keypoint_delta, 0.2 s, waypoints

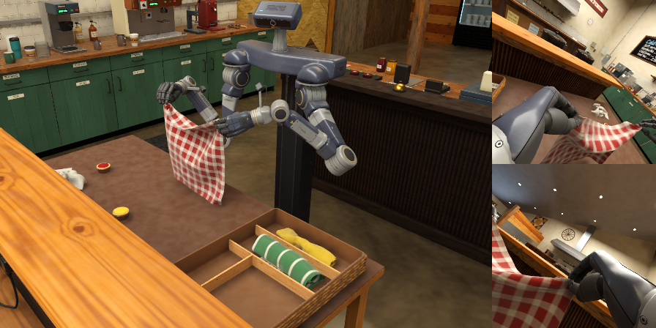R -332 598 1790, -26 53 -81, -16 -85 -50, 0, tips 15 43 122, 20 57 125, 4 54 125, -13 50 122, -27 52 110. L -99 592 1547, -71 37 60, 65 0 76, 0, tips 15 -41 125, 19 -55 127, 5 -49 127, -13 -47 122, -28 -49 109. Base. Camera 964, 0 44 90, 100 0 0

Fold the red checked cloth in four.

R499500498501501501500501501t504522490i500485494m500493497r500500500l500500500 L499500499t502474489i501517493m500508496r500500500l500500500 B500500500
